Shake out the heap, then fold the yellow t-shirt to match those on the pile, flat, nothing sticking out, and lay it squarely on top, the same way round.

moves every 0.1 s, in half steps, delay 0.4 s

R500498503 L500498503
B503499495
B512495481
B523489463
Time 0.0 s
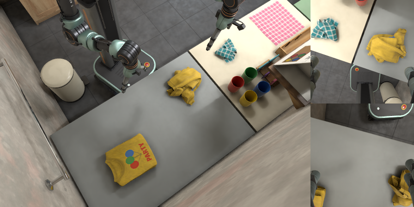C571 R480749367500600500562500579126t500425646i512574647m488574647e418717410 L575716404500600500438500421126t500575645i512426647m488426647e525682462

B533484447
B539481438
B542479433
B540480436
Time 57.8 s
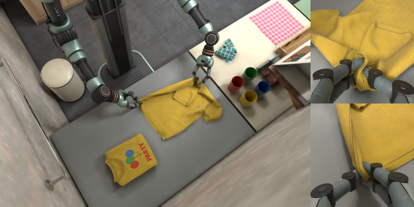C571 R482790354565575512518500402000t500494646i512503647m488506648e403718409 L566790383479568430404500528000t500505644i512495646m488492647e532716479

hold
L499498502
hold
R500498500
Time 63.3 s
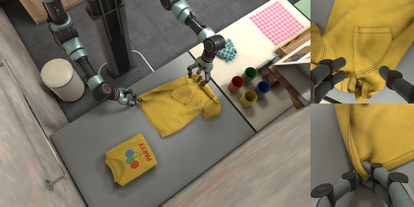C571 R480792357563577514520501402000t500494646i512503647m488506648e403718412 L557769374481594473419500558050t500534645i512467646m488467647e525716458

hold
L500498500
L501498498
hold
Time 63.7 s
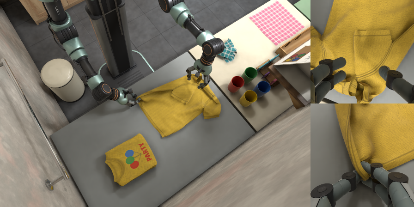C571 R480792357563577514521500402000t500494646i512503647m488506648e403718412 L557769373481595475419500559050t500534645i512467646m488467647e523715454

hold
hold
L496524499504496498500t500499501
L495548497508494496500t500494499i500505500m500506499
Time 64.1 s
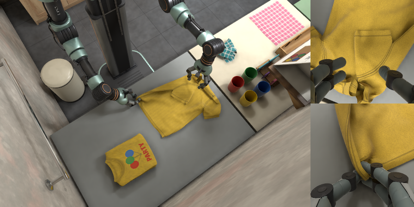C571 R480792357563577514521501402000t500494646i512503647m488506648e403718412 L557769372481595475419500559050t500534645i512467646m488467647e524715454

L493558496510492492500t500497500i500503500m500504500
L495554497510492492500t500493499i500505500m500505499
L495548497510492492500t500486497i500511498m500511498
L497542498510492492500t500500501i500500501m500499500
L497536498510490492500m500497501
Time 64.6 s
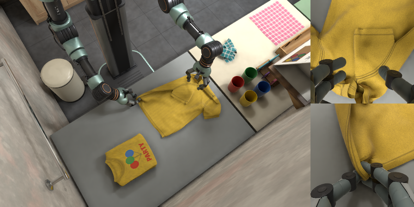C571 R480792357563577513521500402000t500494646i512503647m488506648e403718412 L557774372483596477418499557048t500533645i512468646m488468647e523714452

L497532501509492494500i500495501
L500526500505494496500
L499522502
L499518502
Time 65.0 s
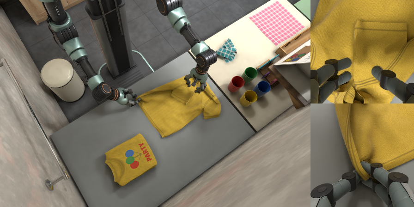C571 R480792357563577514521501402000t500494646i512503647m488506648e403718412 L556785371489598484415499552029t500523644i512476646m488476645e521713448

L499512502
L501504503
L501500503
hold
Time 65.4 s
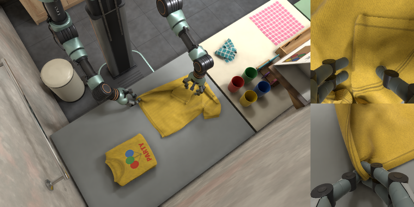C571 R480792357563577514521501402000t500494646i512503647m488506648e403718412 L556791371493599488413500548041t500529646i512471647m488471647e522712445

Lt500495500i500504500m500504500
L499498502t500494500i500505500m500505500
Lt500494500i500505500m500505500
Lt500494500i500505500m500505500
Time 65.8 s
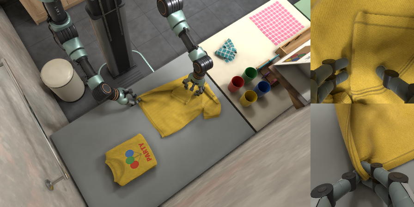C571 R480792357563577514521501402000t500494646i512503647m488506648e403718412 L556793371493599487413500548041t500530646i512471647m488471647e522712445

Lt500494500i500505500m500505500
Lt500494500i500505500m500505500
Lt500494500i500505500m500505500
Lt500494500i500505500m500505500
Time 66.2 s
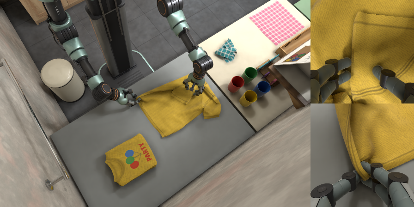C571 R480792357563577514521501402000t500494646i512503647m488506648e403718412 L556793371493599487413500548031t500524646i512476647m488476647e522712445

Lt500494500i500505500m500505500
Lt500494500i500505500m500505500
Lt500494500i500505500m500505500
Lt500494500i500505500m500505500
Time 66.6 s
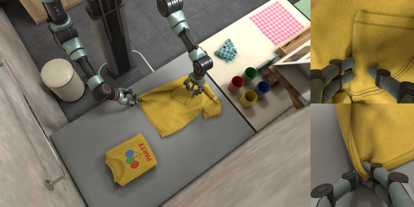C571 R480792357563577514521501402000t500494646i512503647m488505648e403718412 L556793371493599487413500548018t500517646i512481647m488481647e522712445

Lt500494500i500505500m500506500
Lt500494500i500505500m500506500
Lt500494500i500505500m500506500
Lt500495499i500506499m500506499
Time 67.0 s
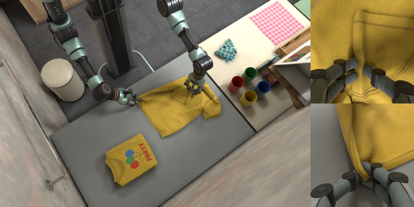C571 R480792357563577514521501402000t500494646i512503647m488505648e403718412 L556793371493599487413500548006t500510646i512487647m488487647e522712445

Li500506500m500507499
Li500507499m500508498
Lt500496498i500508499
Lt500491496i500507497m500507497
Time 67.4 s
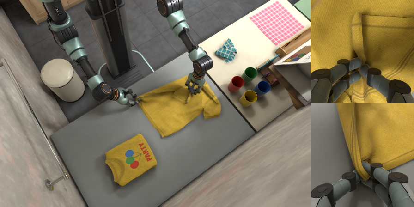C571 R480792357563577514521501402000t500494646i512503647m488505648e403718412 L556793371493599487413500548000t500505647i512491647m488491648e522712445

Lt500480490i500514493m500515493
Lt500471482i500521488m500522488
Lt500469480i500523487m500524487
hold
Lt500471481m500524487
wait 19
R499496502 L501486506497500501500
R499492502 L502474508493500503500
R499490502 L503468514492500504500
R500488500 L502468516491500506500
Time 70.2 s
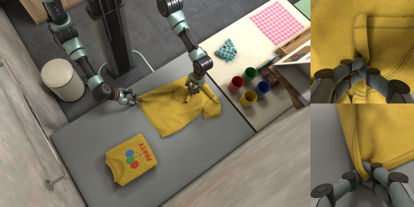C571 R480792357563577514521501402000t500494646i512503647m488505648e403718412 L556793371493599487413500548000t500504646i512495647m488494648e522712445

R500486500 L501466517491500506500
R501482498 L501466517491500506500
R500480500499502497500 L501466517489500505500
R501480498501502496500 L500466519487500506500
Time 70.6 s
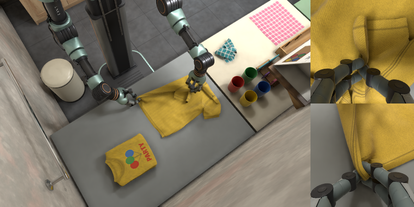C571 R480791357563577514521501402000t500494646i512503647m488505648e403718412 L556789372491598484412500548000t500504646i512495647m488494648e521713448

R502476497501502496500 L497464522487500506500
R503472495501502496500 L497464527487500508500
R506468494501504496500 L495464526487498508500
R507466493502504494500 L496464528487498508500
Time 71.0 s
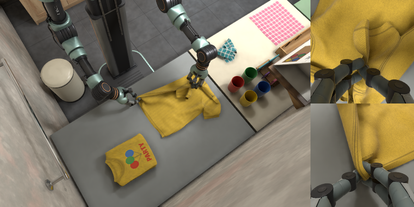C571 R481788357563577513520500402000t500494646i512503647m488505648e402718412 L557783375487597478413500548000t500503646i512495647m488494648e521715455

R507462490502504494500 L495464530488500507500
R508460488501504496500 L493464532487500506500
R510458488501502496500 L491464532486498507500
R510454488501502496500 L491462535487498508500
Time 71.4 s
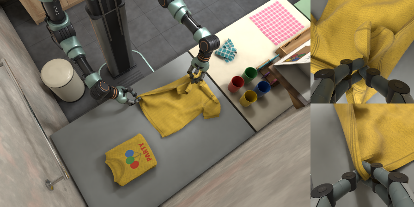C571 R482783356566574512518500402000t500494646i512503647m488505648e401718412 L556775380483593469412500548000t500503646i512495647m488494648e521717464

R512452486502504494500 L490460537487500508500
R512452486 L488462536488500507500
R507468490501502496500 L492476523492500504500
L496490509
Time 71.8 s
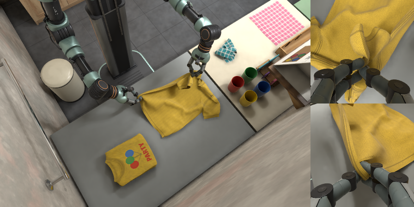C571 R484775353569572511516500401000t500494646i512503647m488505648e400718411 L555768386479589460412500547000t500503646i512495647m488494648e523718475

hold
hold
R499498502
hold
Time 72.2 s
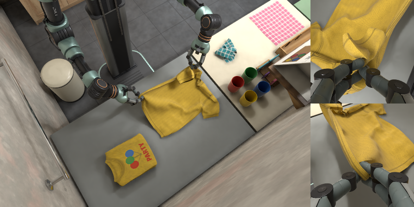C571 R486766350571570510514501401000t500494646i512503647m488505648e399717409 L553761392475585454412500547000t500503646i512495647m488494648e526717487

hold
hold
hold
hold
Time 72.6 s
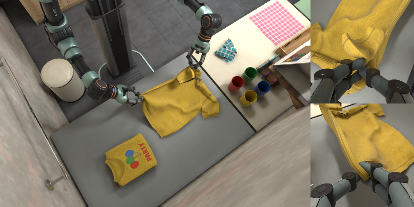C571 R486766350571569510514501401000t500494646i512503647m488505648e399717409 L553761392475585453412499547000t500503646i512495647m488494648e526717487

hold
R503472495499502497500 L504474498494498501500
R506446487499506494500 L509452494489496505500
R508432484500508493500 L513440492487496506500
R510436485501506491500 L512440489487496506500
R511436483501506491500 L513440487487494506500
R509436482501506491500 L513440487487494506500
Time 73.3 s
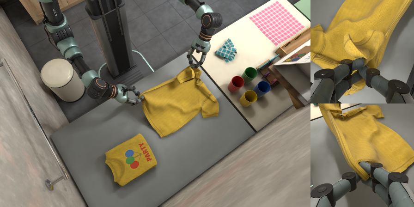C571 R487762349572568509513500401000t500494646i512503647m488505648e399717409 L553758391474583451411500546000t500503646i512495647m488494648e527717487

R508436484501506491500 L512442486487496506500
R508436484501506491500 L512440486487496506500
R509436482500508493500 L512440486487496506500
R511440483500508493500 L510444488488494507500
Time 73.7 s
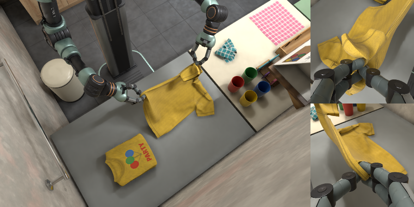C571 R489749345576564506508500400000t500494646i512503647m488505648e397717406 L556746389473578443410500543000t500503646i512495647m488494648e534714491

R511440483500506493500 L512444486489496505500
R512440482500504493500 L511442483491496503500
R510440481501504496500 L511442483491496503500
R510440481501506496500 L511444483491496503500
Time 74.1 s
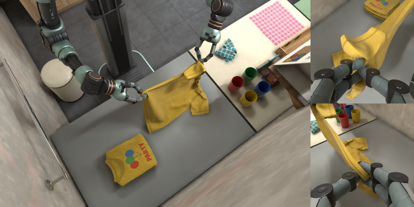C571 R491736341580560502503500400000t500494646i512503647m488505648e395716402 L559734385472571436408500540000t500503646i512495647m488494648e541711493

R512442482501506496500 L511444483492496502500
R512442482499506494500 L511442483492496502500
R512442482 L511442483492498502500
R512444482501504496500 L511444483491498503500
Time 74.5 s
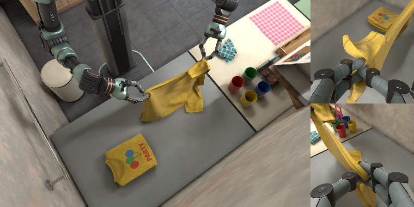C571 R494724337582557499499500400000t500494646i512503647m488505648e396716396 L561722382472566430407500537000t500503646i512495647m488494648e548709492

R513444480501506496500 L512446482492496504500
R512444479499506494500 L512444482492496504500
R513444480499504494500 L512442482492496502500
R513446480499504494500 L512444482492496502500
